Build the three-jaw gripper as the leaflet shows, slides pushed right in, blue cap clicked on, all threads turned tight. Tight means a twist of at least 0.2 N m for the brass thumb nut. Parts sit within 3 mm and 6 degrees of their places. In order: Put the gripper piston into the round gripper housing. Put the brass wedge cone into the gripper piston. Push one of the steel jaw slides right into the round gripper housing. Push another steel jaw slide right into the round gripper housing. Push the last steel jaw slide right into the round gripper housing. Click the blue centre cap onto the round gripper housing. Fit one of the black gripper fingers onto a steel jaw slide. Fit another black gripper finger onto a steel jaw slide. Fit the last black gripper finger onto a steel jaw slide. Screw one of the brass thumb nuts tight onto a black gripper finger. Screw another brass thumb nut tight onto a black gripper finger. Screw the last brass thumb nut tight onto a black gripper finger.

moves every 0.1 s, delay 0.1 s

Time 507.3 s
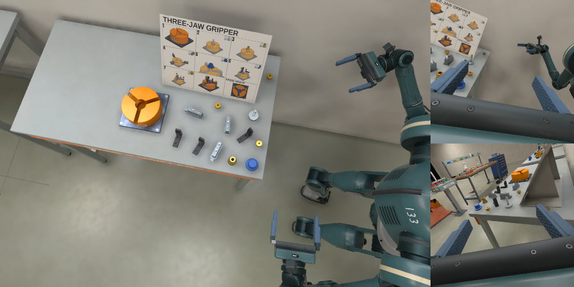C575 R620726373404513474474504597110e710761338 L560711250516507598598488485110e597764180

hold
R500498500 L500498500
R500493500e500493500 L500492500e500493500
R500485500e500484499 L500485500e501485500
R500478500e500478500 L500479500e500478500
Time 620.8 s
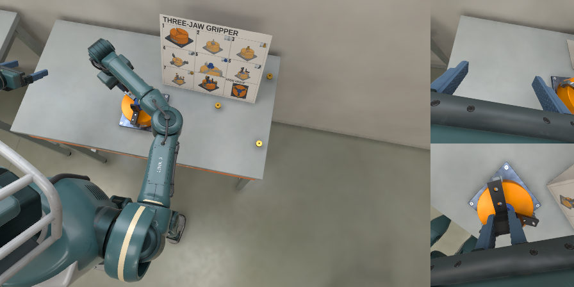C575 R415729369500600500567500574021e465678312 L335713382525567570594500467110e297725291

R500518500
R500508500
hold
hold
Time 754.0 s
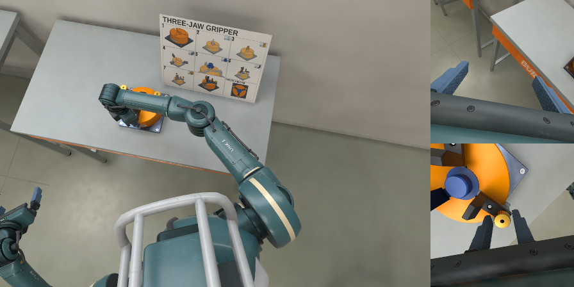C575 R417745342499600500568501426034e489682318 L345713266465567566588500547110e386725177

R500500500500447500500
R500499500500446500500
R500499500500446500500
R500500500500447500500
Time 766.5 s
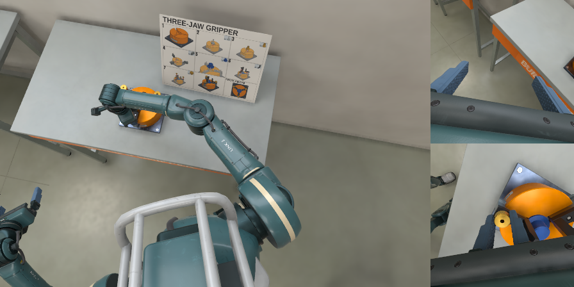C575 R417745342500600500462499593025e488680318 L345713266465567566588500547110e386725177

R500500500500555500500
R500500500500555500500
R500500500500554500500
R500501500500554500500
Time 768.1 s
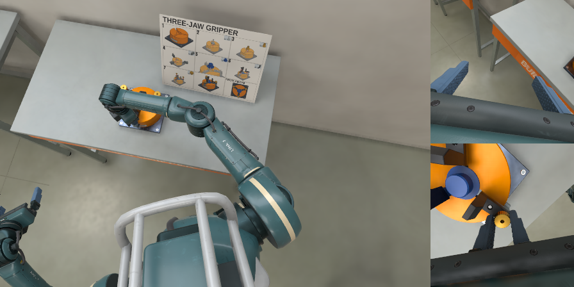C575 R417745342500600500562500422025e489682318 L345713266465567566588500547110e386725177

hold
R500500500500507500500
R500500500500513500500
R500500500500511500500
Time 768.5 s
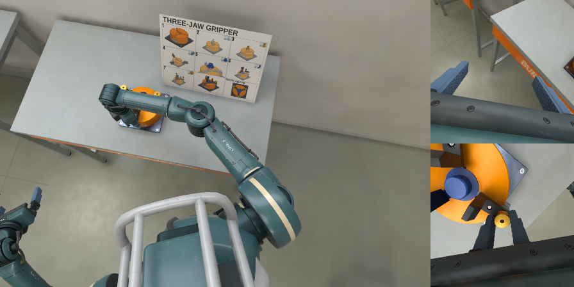C575 R417745342499600500557501418025e489682318 L345713266465567566588500547110e386725177

hold
hold
R500500500500501500510
R500500500500501500509
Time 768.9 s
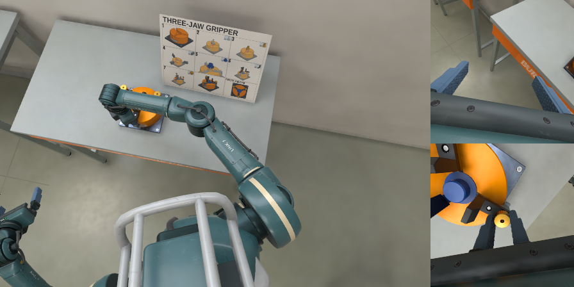C575 R417745342499600500552501414025e489682318 L345713266465567566588500547110e386725177

hold
hold
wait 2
R500488500500500500512
R501475500501500502500
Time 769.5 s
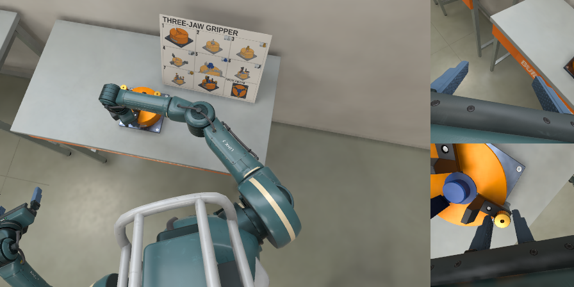C575 R417745342499600500551501414034e489682318 L345713266465567566588500547110e386725177

R503467498505500507500
R506468496508500512500
R508469495510500515500
R509470494511500515500
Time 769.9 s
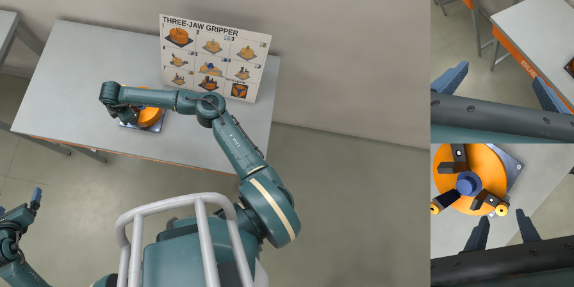C575 R419733341490599507550511414046e498677324 L345713266465567566588500547110e386725177

R508470493511500515500
R507472493510500515500
R506478495508500512500
R505484496506500508500e515494504
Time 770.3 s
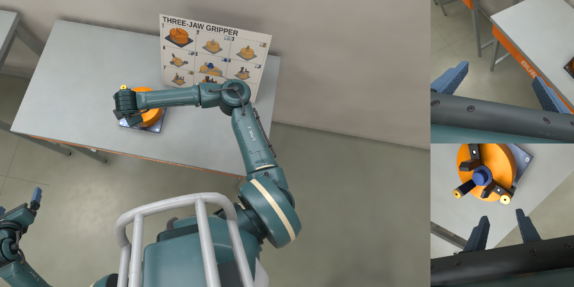C575 R422721338469592523545535418046e514674331 L345713266465567566588500547110e386725177

R502492498e507494502
hold
hold
hold
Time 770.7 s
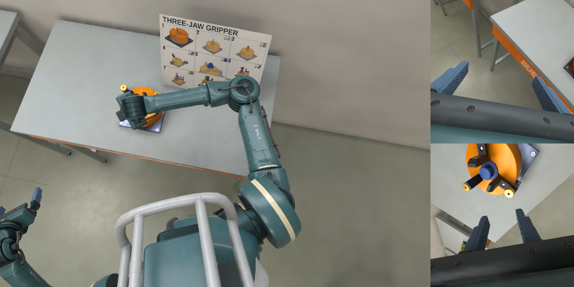C575 R424716337462588528542543420046e519672332 L345713266465567566588500547110e386725177

hold
hold
hold
hold
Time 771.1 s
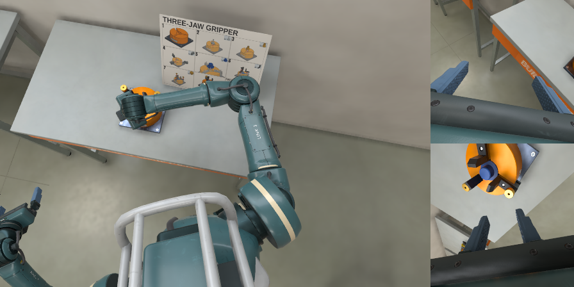C575 R423716337463588528542543420046e519672332 L345713266465567566588500547110e386725177

hold
hold
hold
hold
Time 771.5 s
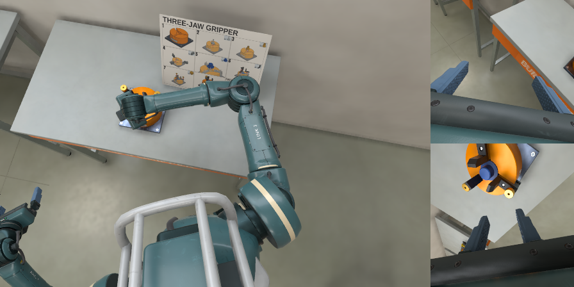C575 R423716337463588528542543420046e519672332 L345713266465567566588500547110e386725177

done
